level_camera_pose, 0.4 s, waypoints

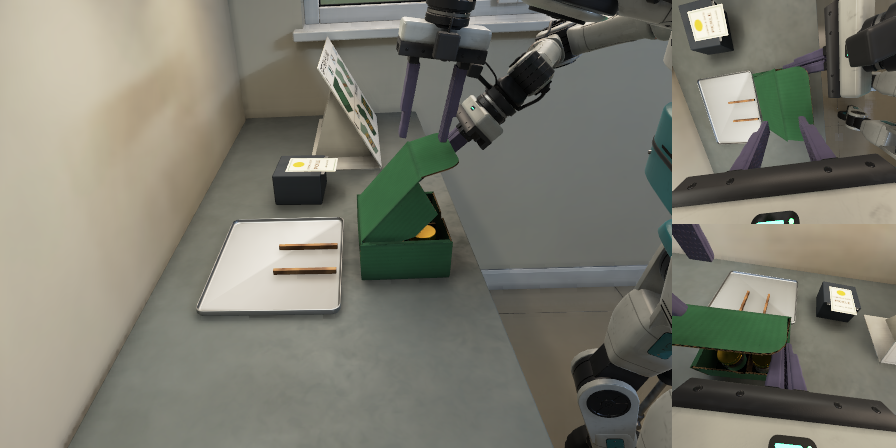R 144 397 856, -72 70 1, 3 1 100, 2. L 130 277 754, -15 99 1, 99 15 -3, 55. Base. Camera 523, -2 51 86, 100 5 0
R536599464428570501503501600002 L533569439485599501599515497055 B500500500

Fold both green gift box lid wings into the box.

R536599464428570501503501600014 L533573439484599500599516499055
